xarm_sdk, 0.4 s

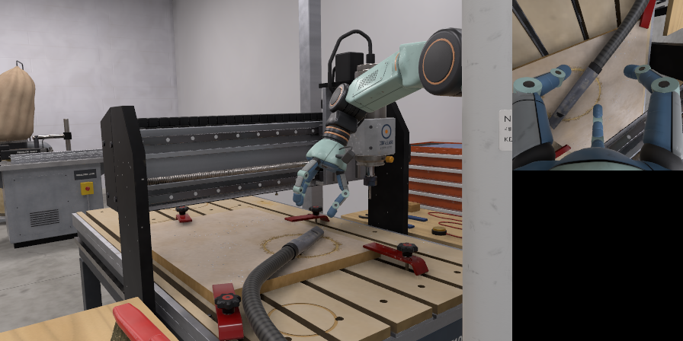R 501 413 156, -30 36 -89, 7 93 35, 86, tips 0 -52 147, 44 25 147, -44 26 147. Camera -453 334 359, 97 20 -13, 20 -98 -3
arm.set_servo_cartesian([500.6, 412.7, 156.2, 158.3, -17.4, -177.3])
arm.set_gripper_position(516)
arm.move_thumb(0.0, -51.6, 147.0)
arm.move_index(44.5, 25.3, 146.6)
arm.move_middle(-43.6, 25.6, 146.7)

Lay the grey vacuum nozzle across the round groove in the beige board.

finish()
